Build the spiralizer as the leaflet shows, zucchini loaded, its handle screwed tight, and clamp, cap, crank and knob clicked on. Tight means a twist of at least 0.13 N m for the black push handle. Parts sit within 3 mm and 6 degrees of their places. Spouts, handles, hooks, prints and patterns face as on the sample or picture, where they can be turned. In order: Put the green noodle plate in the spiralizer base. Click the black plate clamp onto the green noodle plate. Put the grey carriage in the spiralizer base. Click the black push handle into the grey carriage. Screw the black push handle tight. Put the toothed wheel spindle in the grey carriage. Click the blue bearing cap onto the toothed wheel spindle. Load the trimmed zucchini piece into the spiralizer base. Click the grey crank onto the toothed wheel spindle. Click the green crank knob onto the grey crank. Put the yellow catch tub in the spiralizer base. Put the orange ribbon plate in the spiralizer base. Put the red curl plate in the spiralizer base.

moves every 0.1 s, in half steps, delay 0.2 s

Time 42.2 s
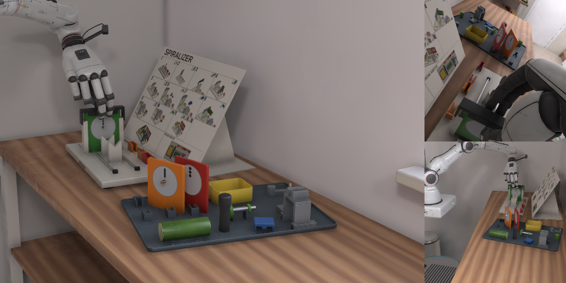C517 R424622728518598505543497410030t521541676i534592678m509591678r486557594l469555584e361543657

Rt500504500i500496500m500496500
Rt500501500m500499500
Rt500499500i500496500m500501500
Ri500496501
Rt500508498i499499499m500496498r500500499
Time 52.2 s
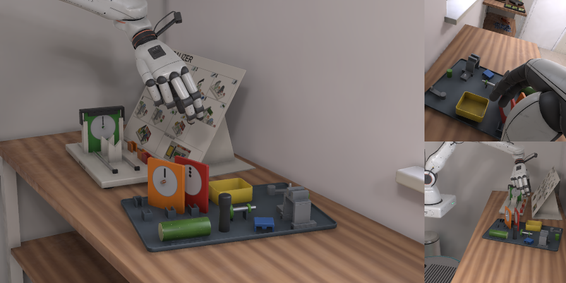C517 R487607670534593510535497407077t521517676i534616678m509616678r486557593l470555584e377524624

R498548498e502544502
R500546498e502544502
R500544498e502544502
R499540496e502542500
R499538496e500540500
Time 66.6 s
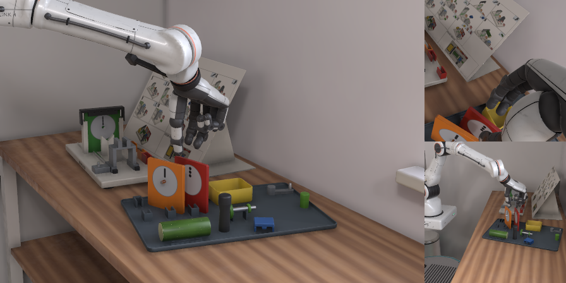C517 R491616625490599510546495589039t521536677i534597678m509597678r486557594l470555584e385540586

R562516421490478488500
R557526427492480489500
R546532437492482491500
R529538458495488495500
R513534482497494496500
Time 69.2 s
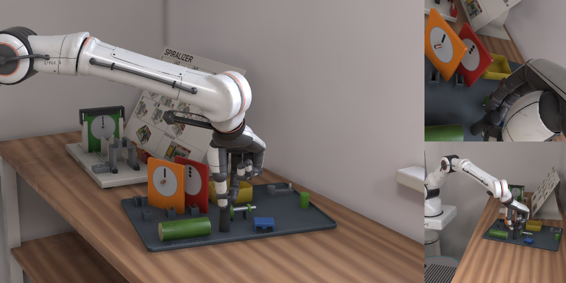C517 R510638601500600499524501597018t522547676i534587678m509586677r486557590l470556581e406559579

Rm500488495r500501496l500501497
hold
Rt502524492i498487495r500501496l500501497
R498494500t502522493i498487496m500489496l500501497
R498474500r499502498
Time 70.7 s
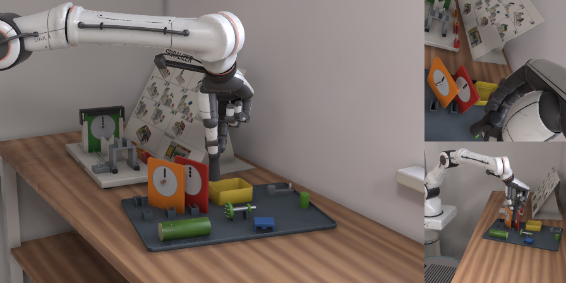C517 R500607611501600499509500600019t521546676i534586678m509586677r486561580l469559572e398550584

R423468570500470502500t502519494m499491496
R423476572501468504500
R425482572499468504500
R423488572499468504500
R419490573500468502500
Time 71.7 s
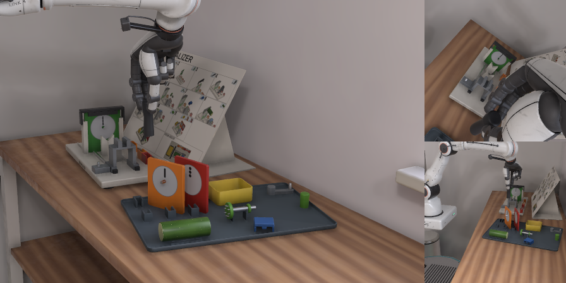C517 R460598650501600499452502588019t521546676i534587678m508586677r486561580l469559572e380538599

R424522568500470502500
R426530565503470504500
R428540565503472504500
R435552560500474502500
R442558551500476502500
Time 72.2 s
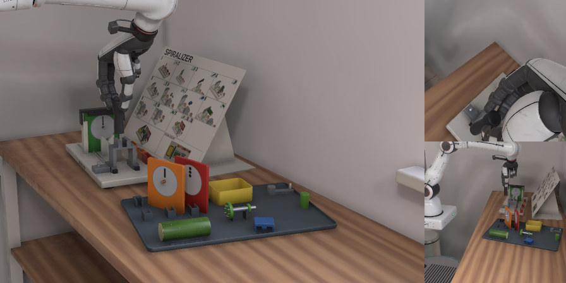C517 R442603668501600499430502572019t521546676i534587678m508586677r486561580l469559572e375537604

R455562536502482502500
R470562523502490502500
R486548511502496502500
R494534503502498500500
R496516499
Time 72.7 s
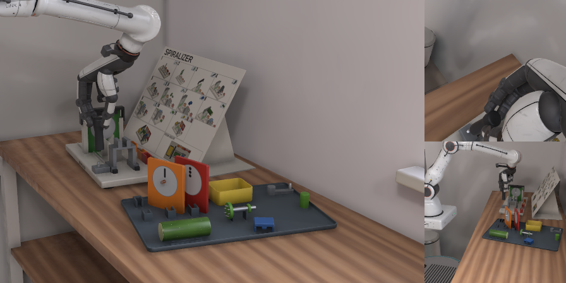C517 R428620682500600498418501557019t521546676i534587678m508586677r486561580l469559572e375538612

R498504498
hold
hold
hold
R499498496
hold
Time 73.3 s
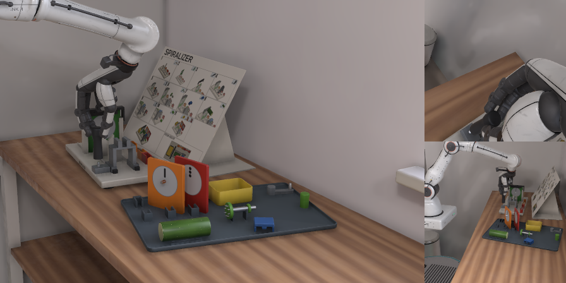C517 R428624682501600499417501556019t521546676i534587678m508586677r486561580l469559572e375538612

R499496496
hold
R499498496
hold
hold
R500504498
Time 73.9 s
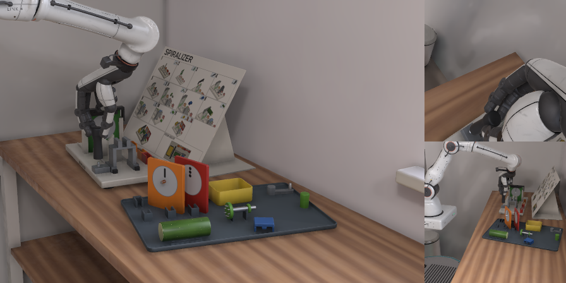C517 R428624682501600499417501556019t521546676i534587678m508586677r486561580l469559572e375538612

R500510498
R500508498500498502500
hold
R500498498500500500500
hold
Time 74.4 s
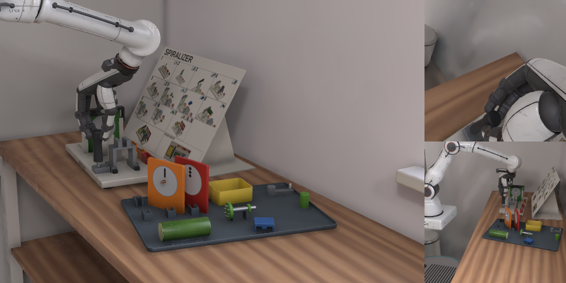C517 R428626682500600499417500556019t521546676i534587678m508586677r486561580l469559572e376539612

hold
R497498496
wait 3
R500504498
R500510498
R500514498
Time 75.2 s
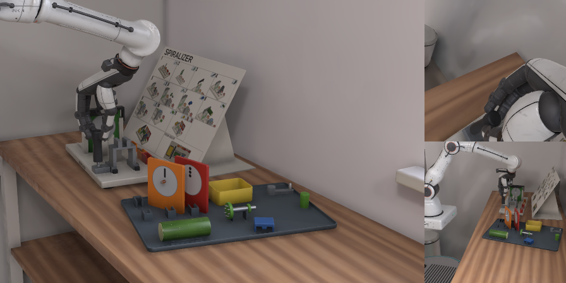C517 R428626682500600499417500556019t521546676i534587678m508586677r486561580l469559572e376539612

R497512496
R497506496
hold
Rt503520494i498489496m500492497
hold
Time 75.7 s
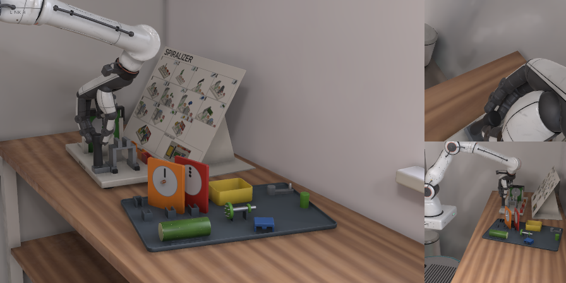C517 R428629682500600499417500556019t521546676i534586678m508586677r486561580l469559572e376539612

Rt503517495i498490497m500493497
Rt502513496i498492497m501495498
R499502496502508498500t502510497i498493498m501496499
R497502496502542498500t502508498i498494498m500497499
R497502494500578498500t501507498i499495498m500498499
R499502494500594500500t501507499i499496499
R499502494502596500500t501506499
R497502494502590498500m500498500
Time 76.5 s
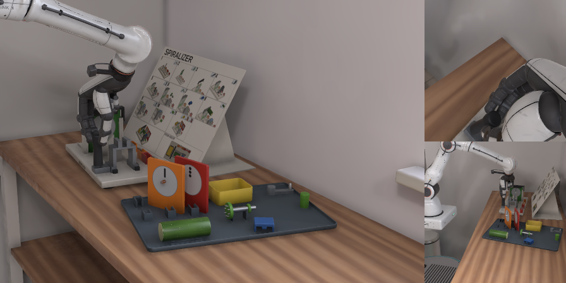C517 R428629682500600499445501584020t521545676i533587677m509586677r486561580l469559572e366532604

R497502494501578496500
R497502496501570496500
R497502496502560498500
R497504496500548498500
R497504496500542498500
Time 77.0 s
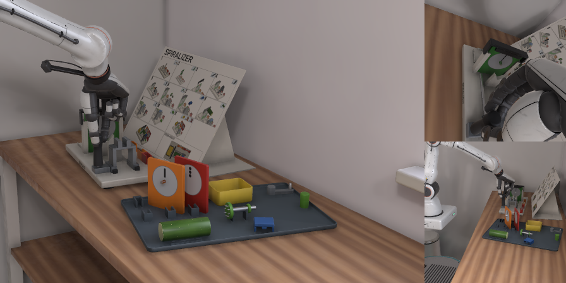C517 R428629681500600500519500598020t521545676i533587678m509587678r486561580l469559572e347526593

R497504496500540498500
R497504496500540498500
R497504496498538498500
R497504496498536498500
R496506499500536498500
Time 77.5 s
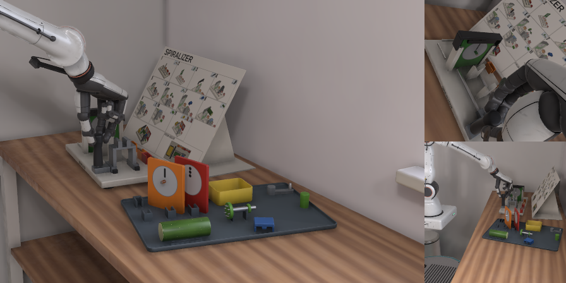C517 R428628681500600500556500583020t522545676i533587678m509587678r486561580l469559572e340526589

R496504499500534498500
R497504496498534500500
R497506496498534500500
R497506496498538500500
R497506496498544500500t501505499r500500501l500500501
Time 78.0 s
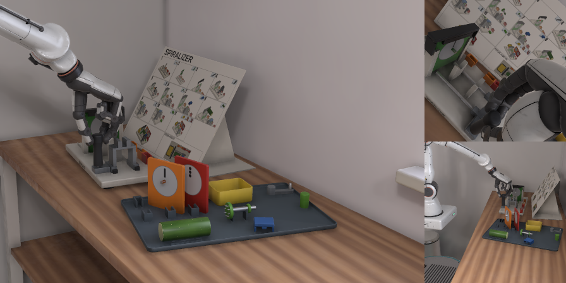C517 R428628682500600501580499560020t521545676i533587678m509587678r486561580l469559572e338525588

R498506498498546500500
R498506498498548498500
R497506496498552498500l501500500
R497506496498570500500
R500506498498586500500
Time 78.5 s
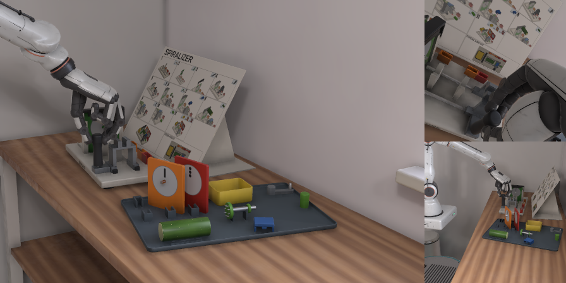C517 R428628682501600501596499526020t522545676i533587678m509587678r486561581l469559573e340526591

R500506500496596501500
R498506500496598501500
R498506500496600501500
R500506498498604502500
R500506498498606502500
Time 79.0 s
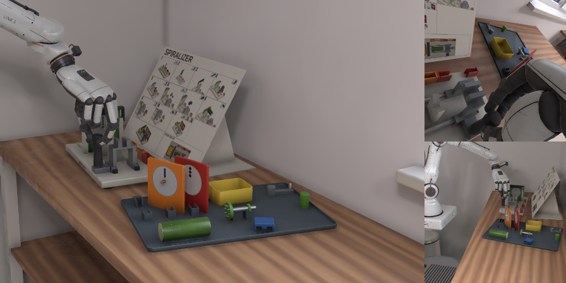C517 R428628682502600501581499441021t522545676i533587678m509587678r486561581l469559573e352531614

R500506498498606502500
R502506498498604502500
R500506498498604502500
R500506498500604502500
R502506498500604502500
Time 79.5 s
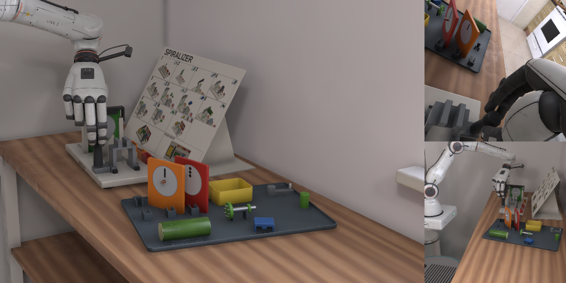C517 R428628682502600500494500400021t522545676i533587678m509586678r486561581l469559573e369546633

R502504498501598504500
R501504496500592502500
R501504496502588502500
R499504496502582502500
R499502496502578502500
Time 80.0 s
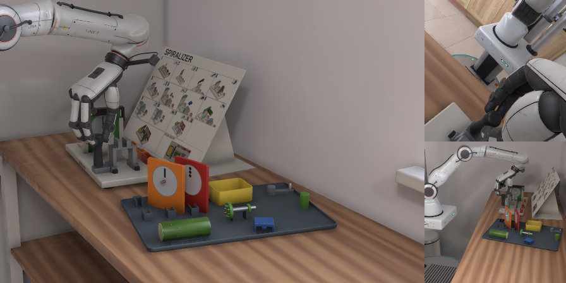C517 R428629682502600499421501439020t521545676i533587678m509586677r486561581l469559573e380553633

R499502496502554500500i500497500
R499502496504522499500t501505499m500499500
Rt501502500i500499500
Rt500499500i499500500m500500499
Rt500499500i499501500m500501500
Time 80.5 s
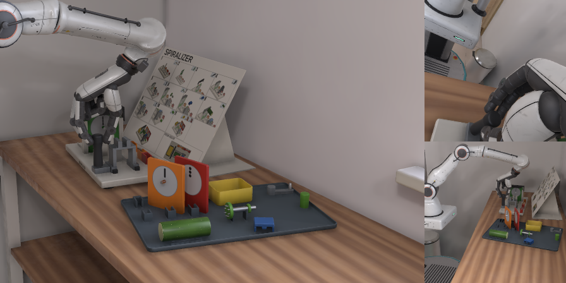C517 R428629682501600499400501490021t521544676i534587678m509586678r486561581l469559573e383549625

Rt500498500i500502499m500502500
Ri500503499m500503500
R500498498t500496500i500505500m500505500
Rt500497500
Rm500503501r500497504l501498505
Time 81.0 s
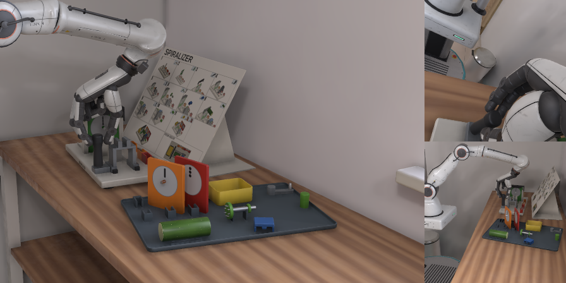C517 R428629682501600500401501490026t521542677i533590677m509589677r486561581l469559573e383549625

Rr500496505l500499505
R499498496500498500500i500501500m500501500r500498508l500499503
R499498496500472500500m500501500r500500506l501497505
R498498498500440500500r500500506l501497505
R498500500500424500500r500500503l501498504
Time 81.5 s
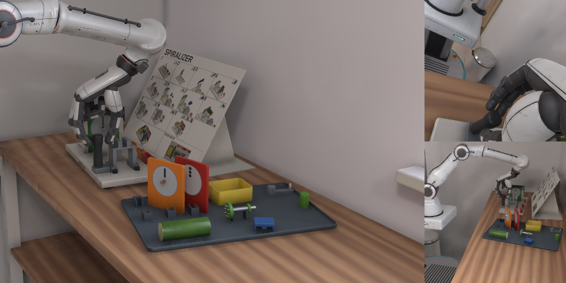C517 R428629682501600500401501486033t521539677i533593678m509593678r486557588l469557578e383550626

R498500500498416500500r500500503l500500502
R498500498498412498500l500501502
R496500501498406498500
R496498499496396499500
R495500497496392499500
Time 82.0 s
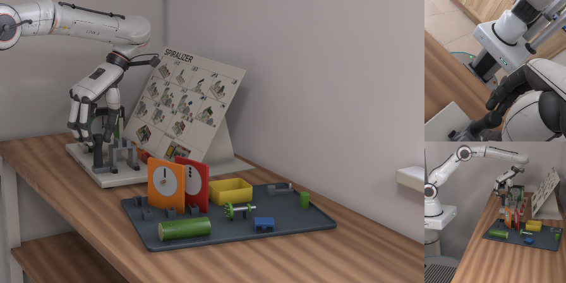C517 R428629682501600501438502422033t521539677i533594678m509594678r486557594l469555584e376550634

R497498496498392498500
R497496496500394498500
R498496498500392498500
R498496498500396498500
R497496496500396500500
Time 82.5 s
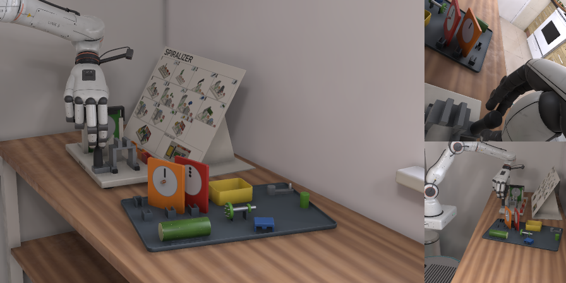C517 R428629682500600500535500406033t521539677i533594678m509594678r486557594l469556584e359537624

R497496496500398500500
R495496497502402498500
R497496496504406497500
R497496496504408499500
R499496496504412499500
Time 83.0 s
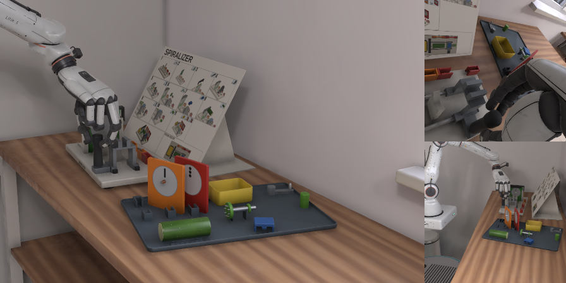C517 R428629682500600499597499476033t521539677i533594678m509594678r486557594l469556584e345527601

R499496496504432499500
R499496496504452499500
R500496498504460499500
R502498498502462500500
R502496498502462500500
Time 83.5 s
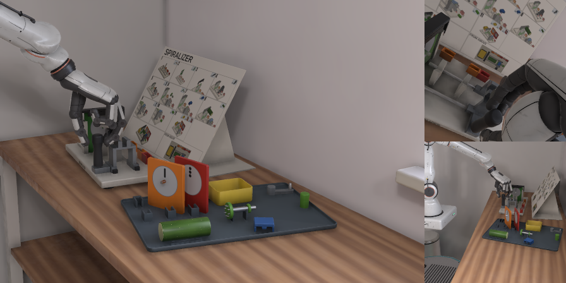C517 R427629682501600499591500541033t521539677i533594678m509594678r486557594l469556584e339526589

R502496498502462502500
R502496498502464502500
R502498498502466500500
R502498498502466500500
R502498498502466502500
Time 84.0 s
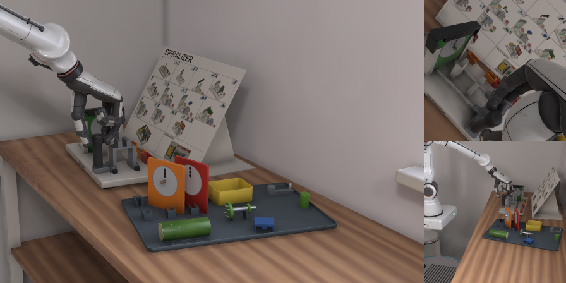C517 R427629681501600499574500568033t521539677i533594678m509594678r486557594l469556584e339525589

R502498498502466502500
R502498498502464502500
R502498498502460502500
R502498500502456502500
R500498500500454502500
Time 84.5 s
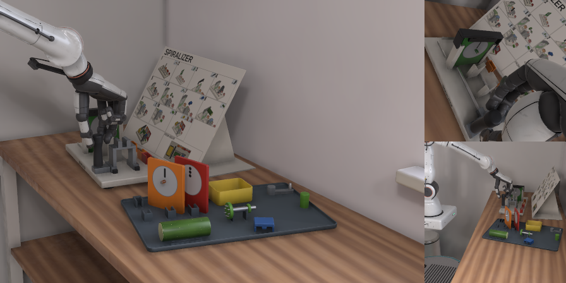C517 R428629681501600499543500590033t521539677i533594678m509594678r486557594l469556584e343526591

R500498500500452502500
R502498498500442502500
R502500498500430502500
R502500500500420502500
R500500500500410502500
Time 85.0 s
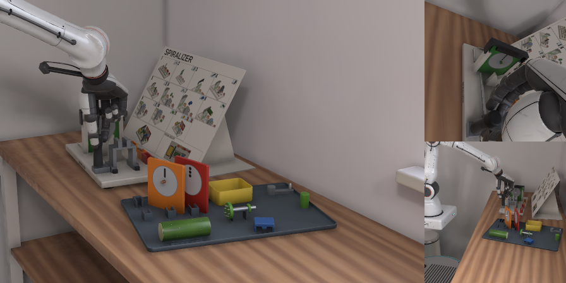C517 R428629681502600499501501600033t521539677i533594678m509594678r486557594l469556584e352527596

R500500498499404504500
R502500498497400505500
R502502500496406503500
R500502500496436503500
R498500498496476503500
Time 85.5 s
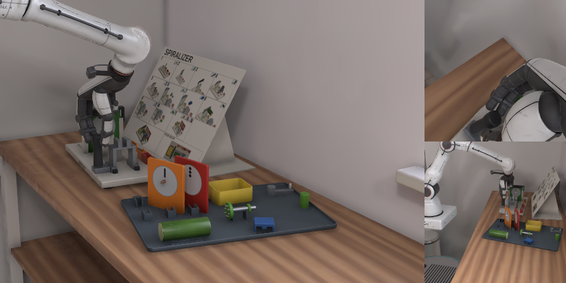C517 R428629681502600501418501558033t521539677i533594678m509594678r486557594l469556584e376539613

hold
hold
R500498498
R500496498
R500496498498500500500
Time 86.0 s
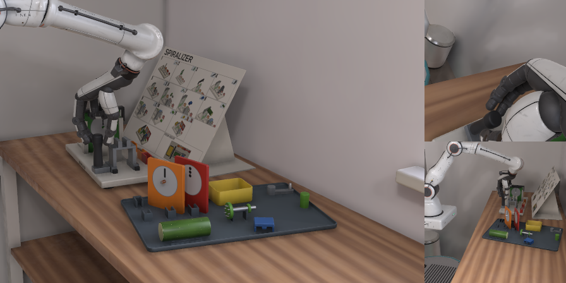C517 R428629682501600500409501541033t521539677i533594678m509594678r486557594l469556584e378541615

hold
hold
Rt500503500i500497500m500497500
Rt500505500i500495500m500495500
Rt500505500i500495500m500495500
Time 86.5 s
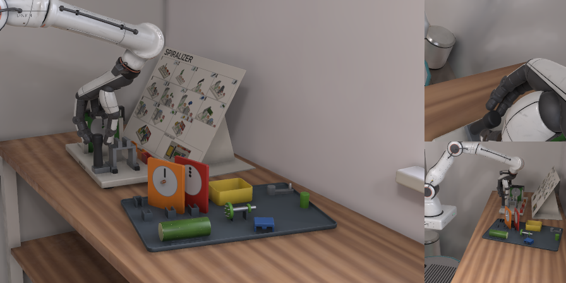C517 R428629682501600499409501541033t521539677i533594678m509594678r486557594l469556584e378542616

Rt500501500i500499500m500499500
Rt500505499i500498499m500498499r500500498l501500499
Rt501507498i500496499m500497499r500500496l501501496
Rr500500496
R497500496r500500496l501501496
R497500496500508500500m500497499r500500496l501501497
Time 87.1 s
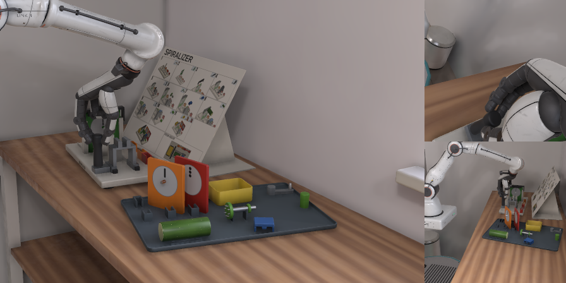C517 R428629682501600499409501541022t521545676i534589678m509588677r486557592l470556583e378542616

R499500496500542500500r500500496l500501497
R499500496502578500500m500498499r500501496l500500497
R497500496502596500500r500501496l500501497
R497500496502602498500
R497500496502598498500r499501497l500501497
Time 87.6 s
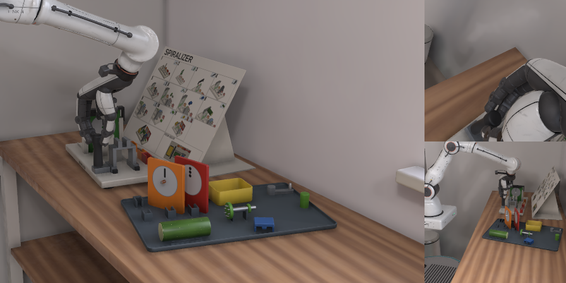C517 R428629681500600499432501573021t521545676i534588678m509588677r486558585l470557576e370535607

R497500494504590497500
R497500494503580495500r499502498
R497500496501566496500
R497500496502554498500
R497500496500550498500
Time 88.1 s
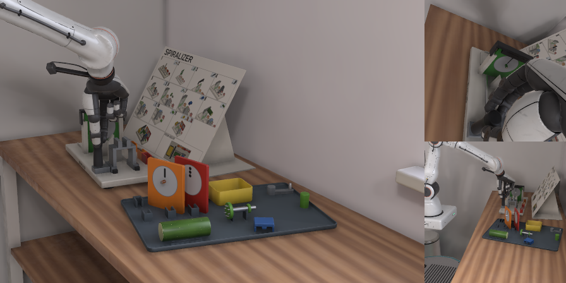C517 R428629681499600500509501600021t521545676i534588678m509588677r486559581l469559573e349527595

R495502497499550496500
R496502499499544496500
R498500498500538498500
R498502498500534498500
R498502498500534498500
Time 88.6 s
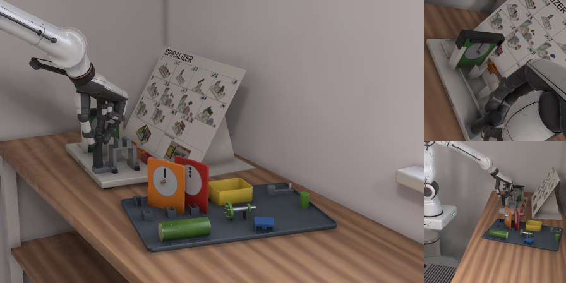C517 R428629681500600500553500585021t521546676i534588678m509588677r486560581l469559573e341526590

R498502498498534500500
R496502499498534500500
R496502499500536498500
R496502499500536498500
R498502498498536500500
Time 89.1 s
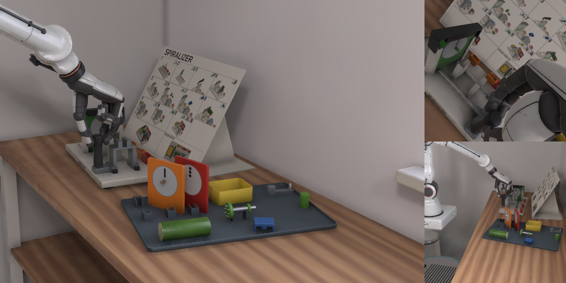C517 R428629681500600500575500566021t521546676i534588678m509588677r486560581l469559573e339525588

R498502498498538500500
R498502498498538498500
R498502498498540498500
R498504500498558500500
R498504500498578500500
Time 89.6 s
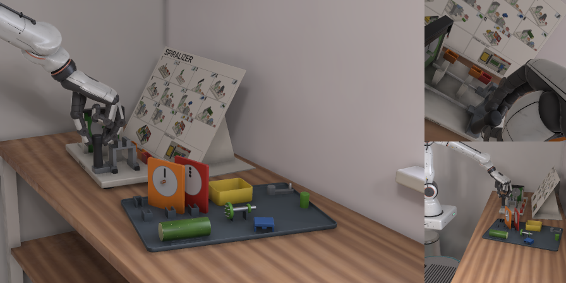C517 R427629681501600501594499535021t521546676i534588678m509588677r486560581l469559573e339526590

R498502500498590500500
R498504500498594500500
R500504500496600501500
R500502500496600501500
R498504500496602501500
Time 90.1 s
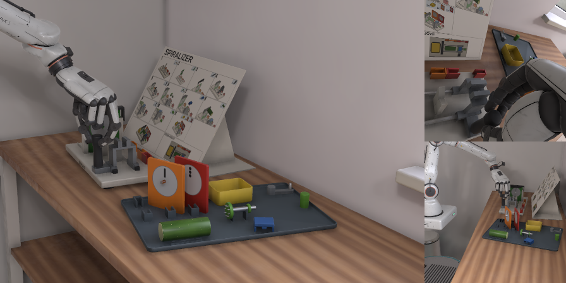C517 R428629682502600502589499455021t522546676i534588678m509588677r486560581l469559573e349530609

R500504500498606502500
R500502500498606502500
R500502498498608502500
R500504498500608502500
R502502498500608502500
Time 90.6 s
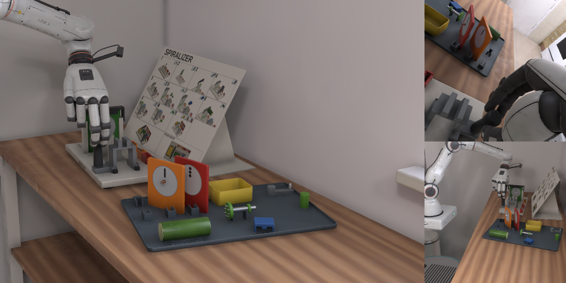C517 R428629682502600500521500402021t522546676i534588678m509588677r486560581l469559573e362540628

R502502498500608502500
R500502498500600502500
R499502496502592502500
R499500496502586502500
R499500496502586502500
